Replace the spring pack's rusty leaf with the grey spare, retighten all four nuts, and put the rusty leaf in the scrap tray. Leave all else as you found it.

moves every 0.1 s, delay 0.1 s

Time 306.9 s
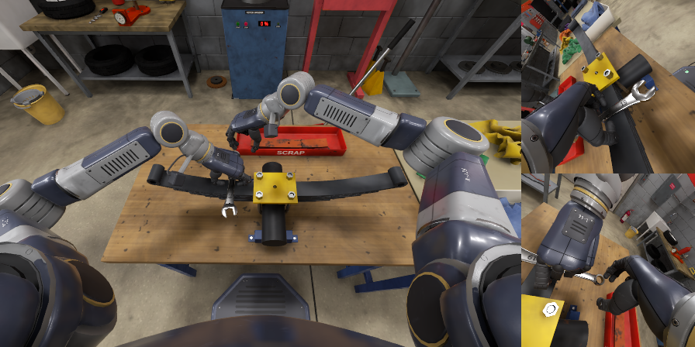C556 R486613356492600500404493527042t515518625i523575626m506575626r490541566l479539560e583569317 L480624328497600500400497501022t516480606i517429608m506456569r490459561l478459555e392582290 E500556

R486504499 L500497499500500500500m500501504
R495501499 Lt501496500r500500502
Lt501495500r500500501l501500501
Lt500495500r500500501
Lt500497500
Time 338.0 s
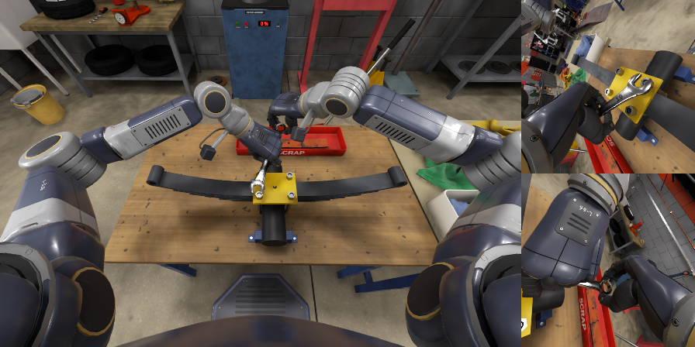C556 R513600365500596526417486553021t516528624i524563626m506562625r490543556l478541551e603565305 L504612341509597524406500533000t517460606i519449608m507455563r490457556l478458551e406573308 E500556

R468500506501482500500 L483500502500481500500e482493488
R468500505500481500500 L484500502500481500500e484493489
R467500504500481500500 L484499502500482500500e488496490
R468500503501482501500 L484499503500482500500e488496490
R471499502501484501500 L486499503500483500500e490495492
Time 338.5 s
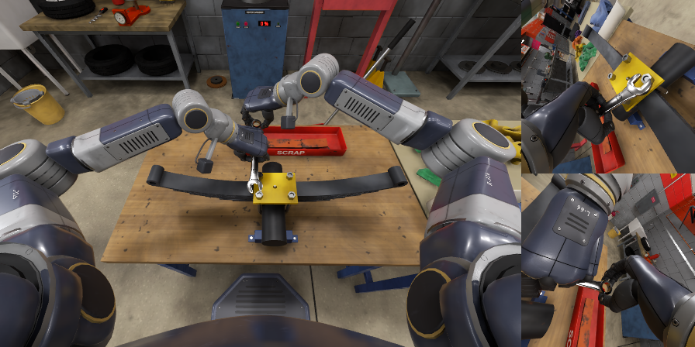C556 R495600369491596525403486520020t516528624i524563626m506562625r490543556l478541551e589568314 L495613343500597526400500498000t517460606i519449608m507455563r490457556l478458551e397570302 E500556

R475500501500485500500 L488499502500485500500
R478500500500487500500 L489499501500487500500
R481500499501489500500 L491499501500489500500
R488499499501493500500e486498505 L495499501500493500500
L498499499
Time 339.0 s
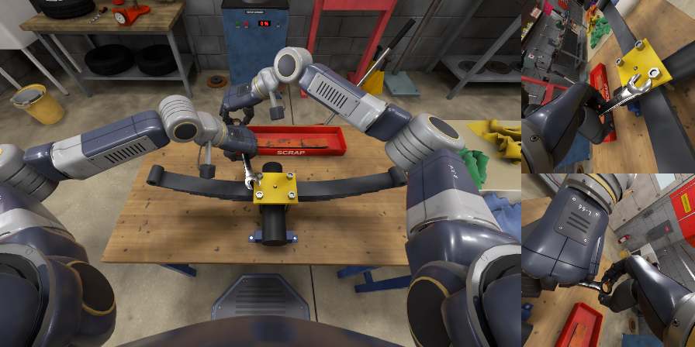C556 R482600369485596522401485495020t516528624i524563626m506562625r490543556l478541551e577569319 L488613345494597524404501473000t517460606i519449608m507455563r490457556l478458551e394569298 E500556

hold
Rt501510498i498492498m500499500 L501500498500500501500
Rt501508499i499493498 L501499499
L501499499
Rt501508498i499493498
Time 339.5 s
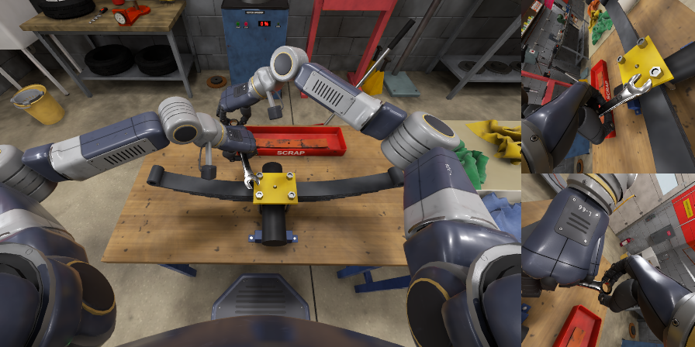C556 R481600370485596522401485495021t516527625i524564626m506562625r490543556l478541551e577569319 L488613345493597524404500472000t517460606i519449608m507455563r490457556l478458551e394569298 E500556

hold
hold
L502499498
hold
hold
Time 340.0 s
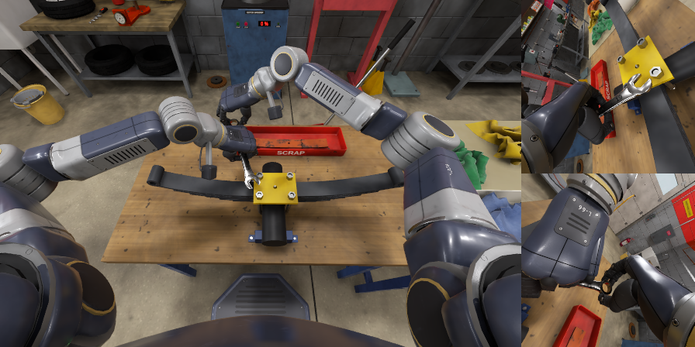C556 R481600369485596522401485495021t516527624i524564626m506562625r490543556l478541551e577569319 L488613345493597524404500472000t517460606i519449608m507455563r490457556l478458551e394569299 E500556

hold
R496505498500497500500 L499505498500497500500
R493511496500495500500 L497510497500495500500
R495511494 L499511495
R500508493500499500500 L502508493
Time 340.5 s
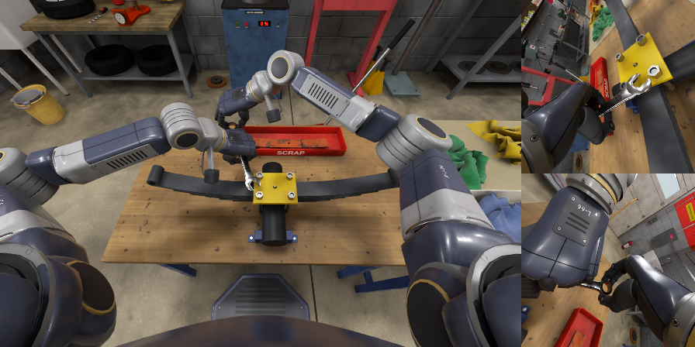C556 R479604368484596521402485490021t516527624i524563626m506562625r490543556l478541551e575571319 L488617344492597524405500467000t517460606i519449608m507455563r490457556l478458551e394571298 E500556

R504505493 L503505492
R505502493 L504502493
R505500496 L505500497
R506500500 L505499500
R510499502500504500500 L506499501500503500500
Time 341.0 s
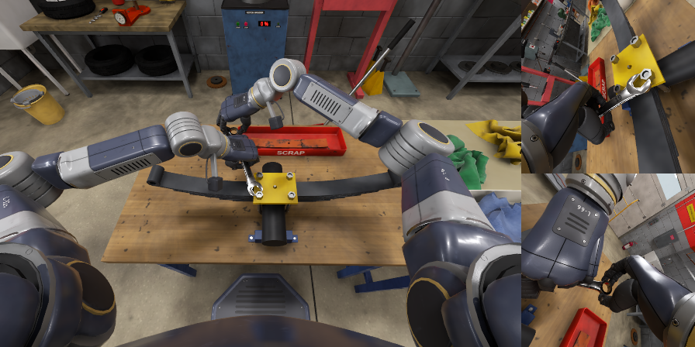C556 R481606367484596521402485490021t516527624i524564626m506562625r490543556l478541551e578573318 L489618342492597524405500467000t517460606i519449608m507455563r490457556l478458551e395573298 E500556

R514499503500507500500 L509499502501507500500e505496507
R517499503500509500500e515497495 L510499501501509500500e505495507
R517499501500509500500e514497495 L509499500500509500500
R517500500500509500500e516498493 L509498499500509500500
R515500499500508500500 L508499498500509500500
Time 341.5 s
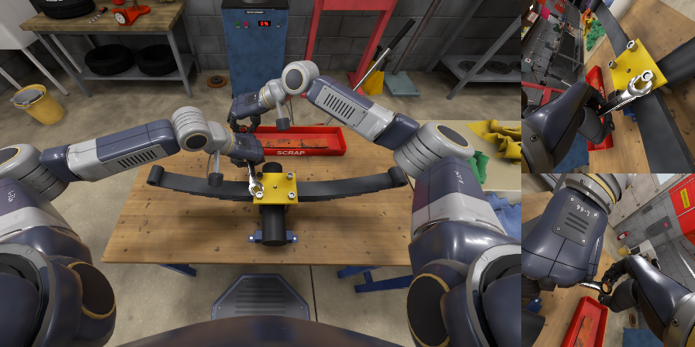C556 R490606368487596524401485506021t516527624i524564626m506562625r490543556l478541551e586572315 L494618343495597525402500483000t517460606i519450607m507455563r490457556l478458551e397571301 E500556

R511500498500506500500t501510498i498492498m500498499 L505499497500506500500
R505500497t501509498i499493498 L502499497500503500500
R502500495500501500500t501508498 L501500495
R501500494 L501501494
R501500495
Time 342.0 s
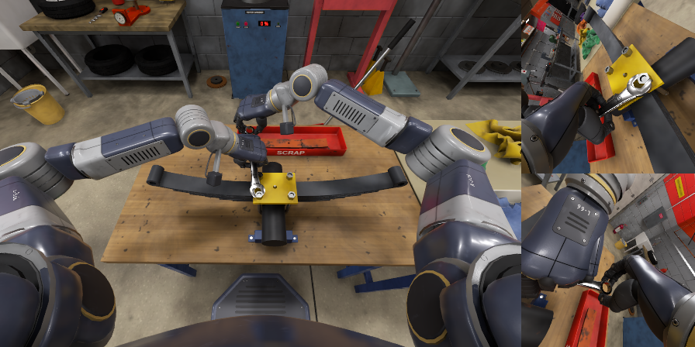C556 R493606367488596524402485512021t516527624i524563626m506562625r490543556l478541551e589572313 L496619342497597526401500489000t517460606i519450607m507455563r490457556l478458551e398571302 E500556

L500499497
L500499498
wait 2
R501500496 L501499496
R504500494500501500500 L503500494500502500500
R513500496500507500500 L507500496500507500500
